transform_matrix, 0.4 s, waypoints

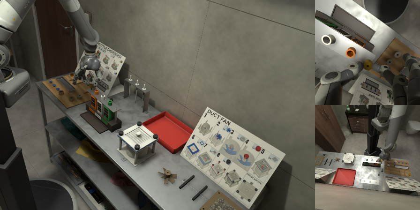R 456 -270 190, 0 -1 -100, 16 99 -1, 19, tips 0 -22 176, 30 95 176, 0 21 178, -30 95 176. Base. Camera -779 -708 978, 82 2 -57, 11 -99 13
matrix: -0.987 0.163 0.002 0.456 0.163 0.987 -0.010 -0.270 -0.004 -0.010 -1.000 0.190; gripper: 0.019; thumb: 0.000 -0.022 0.176; index: 0.030 0.095 0.176; middle: 0.000 0.021 0.178; ring: -0.030 0.095 0.176
base: 0.000 0.000 0.000

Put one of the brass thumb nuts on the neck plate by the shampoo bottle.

matrix: -0.987 0.164 0.005 0.456 0.164 0.986 -0.013 -0.270 -0.007 -0.012 -1.000 0.184; gripper: 0.005; thumb: 0.000 -0.013 0.173; middle: 0.000 0.007 0.173
